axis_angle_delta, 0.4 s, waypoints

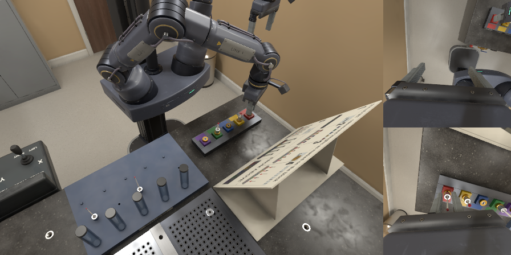R 469 100 63, 0 0 -100, 24 -97 0, 23. L 311 302 239, 0 0 -100, 0 -100 0, 110. Base. Camera 762 -464 664, -48 43 -77, 67 74 0

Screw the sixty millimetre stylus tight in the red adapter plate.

right position: 0.0 0.0 -0.1; rotation: 0.00 0.00 1.00 50.4
left position: 0.0 -0.1 0.0; rotation: 0.86 -0.51 -0.06 0.1
base: 0.0 0.0 0.1
